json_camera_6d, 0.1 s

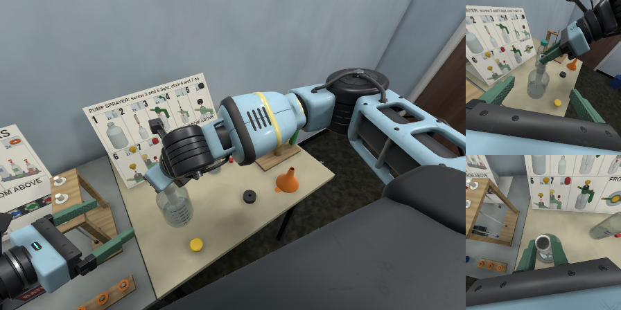R -174 51 509, -48 27 83, 60 -60 54, 28. L -251 129 404, 49 -29 83, 85 38 -37, 110. Base. Head -24 47. Camera 1384, 0 -68 -74
{"right": {"position": [-0.174, 0.051, 0.509], "rotation": [-0.641, -0.757, -0.126, 0.596, -0.595, 0.539], "gripper": 0.028}, "left": {"position": [-0.251, 0.129, 0.404], "rotation": [0.207, -0.880, -0.428, 0.849, 0.379, -0.368], "gripper": 0.110}, "base": [0.000, 0.000, 0.000], "head": [-0.422, 0.829]}

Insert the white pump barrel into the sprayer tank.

{"right": {"position": [-0.174, 0.063, 0.522], "rotation": [-0.641, -0.756, -0.128, 0.595, -0.596, 0.539], "gripper": 0.023}, "left": {"position": [-0.251, 0.129, 0.403], "rotation": [0.207, -0.879, -0.429, 0.849, 0.379, -0.367], "gripper": 0.110}, "base": [0.000, 0.000, 0.000], "head": [-0.421, 0.829]}
